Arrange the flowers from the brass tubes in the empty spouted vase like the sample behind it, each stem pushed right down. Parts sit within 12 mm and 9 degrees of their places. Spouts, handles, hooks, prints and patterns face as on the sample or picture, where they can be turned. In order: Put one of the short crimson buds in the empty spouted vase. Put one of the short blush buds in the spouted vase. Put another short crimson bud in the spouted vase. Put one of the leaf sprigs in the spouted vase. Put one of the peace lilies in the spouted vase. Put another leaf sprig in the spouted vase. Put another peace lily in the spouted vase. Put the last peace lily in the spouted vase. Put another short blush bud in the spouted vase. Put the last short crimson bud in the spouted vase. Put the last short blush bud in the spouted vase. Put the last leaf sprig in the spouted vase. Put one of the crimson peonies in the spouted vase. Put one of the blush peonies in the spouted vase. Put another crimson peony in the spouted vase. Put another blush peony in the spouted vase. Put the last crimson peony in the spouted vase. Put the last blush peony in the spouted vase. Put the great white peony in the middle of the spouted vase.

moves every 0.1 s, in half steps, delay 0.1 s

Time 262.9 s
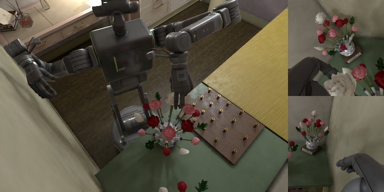C556 R390669378551586491526475407096t515488623i521606624m504606625r487607622l472604602e351705432 L527659351500600500485500599067t516491625i523408628m506411626r490457556l478458551e585616426

L498508504494500499500
L500512500
L503514499
L504518497
L504520497
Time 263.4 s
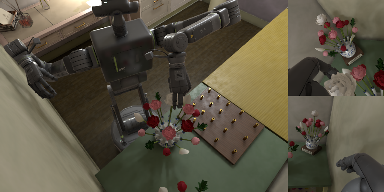C556 R390669378551586491526475407096t515488623i521606624m504606625r487607622l472604602e351705432 L526662352501600497485504599067t516491625i523408628m506411626r490457556l478458551e586617426

L503526499
L503530499
L503532499
L503536499
L504538497e501506494
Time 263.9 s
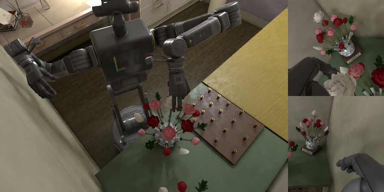C556 R390669378551586491526475407096t515488623i521606624m504606625r487607622l472604602e351705432 L526668352501600496485504599067t515491625i523408628m506411626r490457556l478458551e587619424

L503536499
L503526499
L504516500
hold
L503508499
